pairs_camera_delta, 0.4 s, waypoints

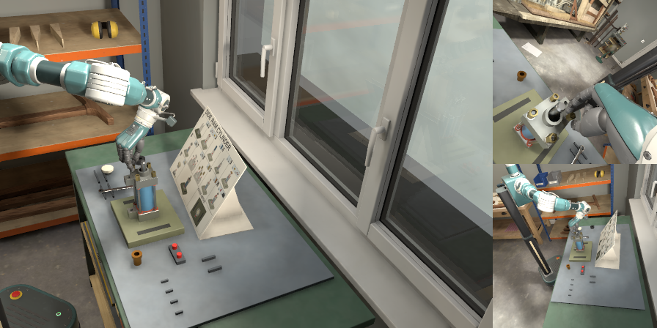R -365 4 1594, -10 84 53, -67 34 -66, 0, tips 5 38 124, 27 57 125, 6 45 68, -10 42 61, -22 41 55. Base. Camera 1920, 6 -83 -56

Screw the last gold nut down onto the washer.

position x=+0 y=+0 z=+0 thumb thumb_x=+12 thumb_y=+8 thumb_z=-1 index index_x=-5 index_y=-10 index_z=-3 middle middle_x=+0 middle_y=+0 middle_z=+2 ring ring_x=+0 ring_y=+0 ring_z=+2 little little_x=+0 little_y=+0 little_z=+1 | base forward=+0 left=+0 turn_left=+0.0
